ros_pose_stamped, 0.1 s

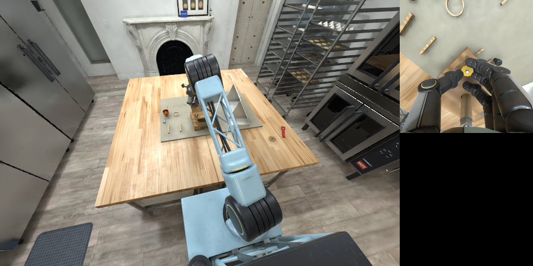R 905 40 1087, 0 0 -100, 70 -71 0, 16, tips 0 -18 175, 30 6 177, 0 21 178, -30 2 174. Base. Camera 15 187 1791, 62 -14 -77, -22 -98 0
pose: {position: {x: 0.9048, y: 0.0404, z: 1.0874}, orientation: {x: -0.925, y: -0.380, z: 0.000, w: 0.002}}
gripper: {position: 0.0157}
thumb: {thumb_x: 0.0000, thumb_y: -0.0183, thumb_z: 0.1752}
index: {index_x: 0.0303, index_y: 0.0060, index_z: 0.1772}
middle: {middle_x: 0.0000, middle_y: 0.0206, middle_z: 0.1785}
ring: {ring_x: -0.0303, ring_y: 0.0021, ring_z: 0.1742}
base: {forward: 0.0000, left: 0.0000, turn_left: 0.000}

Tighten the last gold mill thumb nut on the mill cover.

pose: {position: {x: 0.9048, y: 0.0404, z: 1.0883}, orientation: {x: -0.941, y: -0.339, z: 0.000, w: 0.002}}
gripper: {position: 0.0007}
thumb: {thumb_x: 0.0000, thumb_y: 0.0067, thumb_z: 0.1632}
index: {index_x: 0.0303, index_y: -0.0071, index_z: 0.1722}
middle: {middle_x: 0.0000, middle_y: 0.0016, middle_z: 0.1715}
ring: {ring_x: -0.0303, ring_y: -0.0039, ring_z: 0.1722}
base: {forward: -0.0001, left: 0.0000, turn_left: 0.000}
